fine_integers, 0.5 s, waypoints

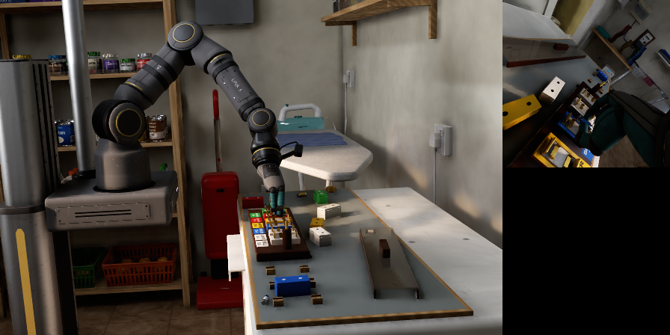R 418 -202 59, 5 -1 -100, -3 -100 0, 0, tips 15 30 90, 16 47 91, 6 37 53. Base. Camera 303 -1425 399, 5 98 -18, 100 -6 -4
41755,-20226,5920,31355,-396,814,0,1456,2989,8987,1560,4658,9150,555,3742,5293,0,0,0

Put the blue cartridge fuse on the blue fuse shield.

41731,-20277,5376,31355,261,826,0,1568,3921,8506,1770,3706,8587,555,3695,5324,-7,6,-1
